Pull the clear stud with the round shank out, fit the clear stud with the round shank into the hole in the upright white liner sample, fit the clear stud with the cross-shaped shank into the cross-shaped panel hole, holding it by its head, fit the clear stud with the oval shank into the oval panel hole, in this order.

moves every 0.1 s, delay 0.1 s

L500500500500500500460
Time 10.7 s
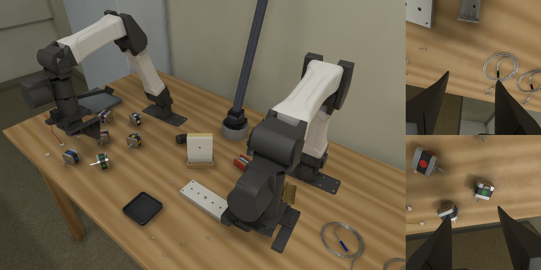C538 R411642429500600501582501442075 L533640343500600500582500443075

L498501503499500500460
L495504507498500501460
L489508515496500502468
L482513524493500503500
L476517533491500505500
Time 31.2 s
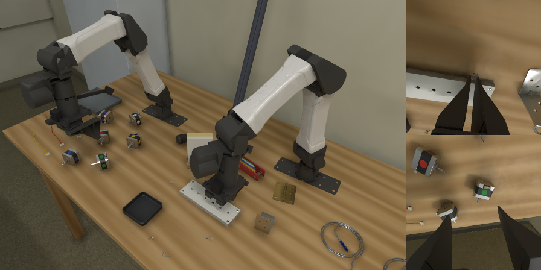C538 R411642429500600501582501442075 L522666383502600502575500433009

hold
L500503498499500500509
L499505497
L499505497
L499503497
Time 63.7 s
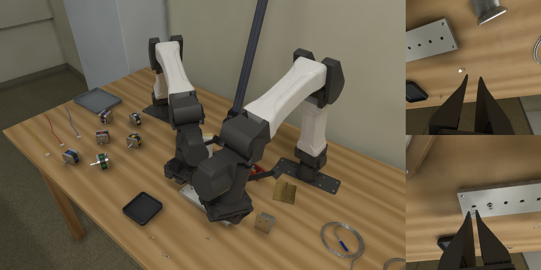C538 R487663395480597488582509443009 L519650354487599506534510407018

R502501499499500501500
R502502499498501502500
R501504499498501502500
R500505500
hold
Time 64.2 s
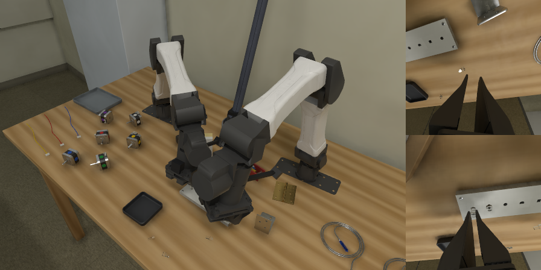C538 R487664395478597486581510442009 L519650354487599506534510407018

hold
hold
R500503499500500500508
R500506500
R500509500
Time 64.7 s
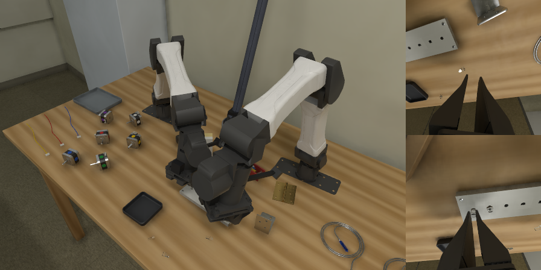C538 R487665395478597486581510443009 L519650354487599506534510407018

R500510500
R500508500
hold
hold
hold
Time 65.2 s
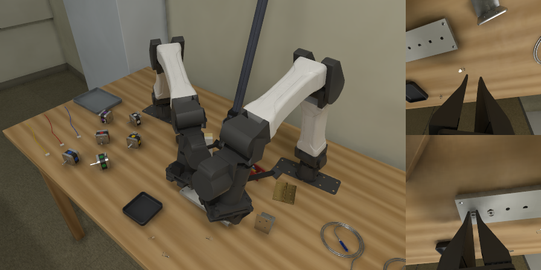C538 R487667395478597486581510443009 L519650354487599506534510407018

R500504500501501500510
R500504500501501500509
R501504499500500500500
hold
R501500499
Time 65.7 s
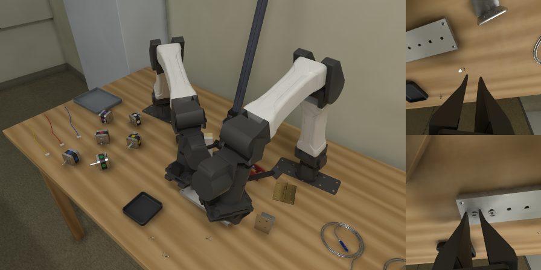C538 R487667395478597486581510442018 L519650354487599506534510407018

R501492500
R498480504
R495467511499501500500
R493458518
R491456523
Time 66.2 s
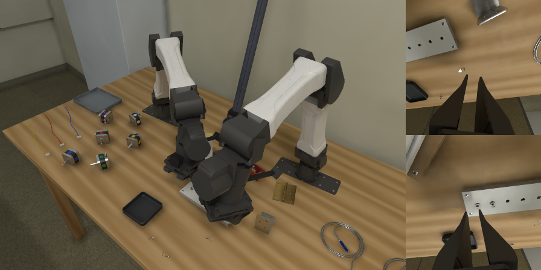C538 R485656398478597486581510442018 L519650353487599506534510407018

R491461524
R493469520
R495479514
hold
R499496503
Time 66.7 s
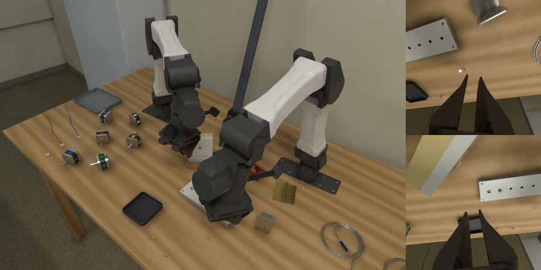C538 R483644406478597486581510442018 L519650354487599506534510407018

hold
hold
hold
hold
hold
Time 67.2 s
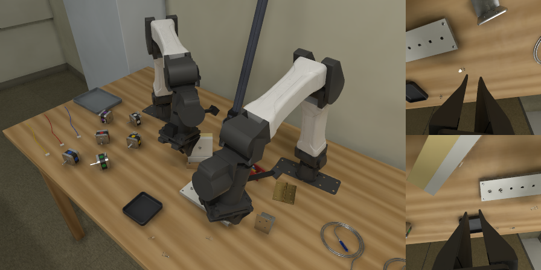C538 R483644406478597486581510442018 L519650354487599506534510407018

hold
hold
hold
hold
hold
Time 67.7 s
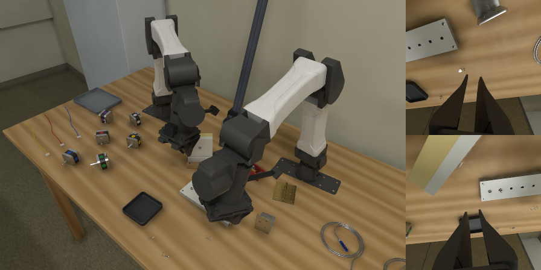C538 R483644406478597486581510442018 L519650354487599506534510407018

hold
hold
hold
hold
hold
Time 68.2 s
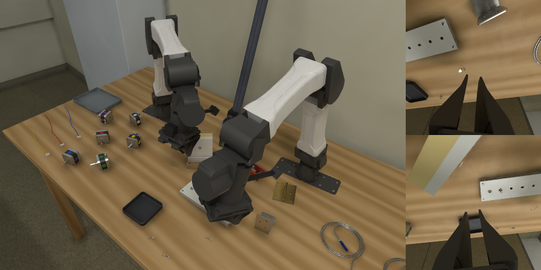C538 R483644406478597486581510442018 L519650354487599506534510407018

done
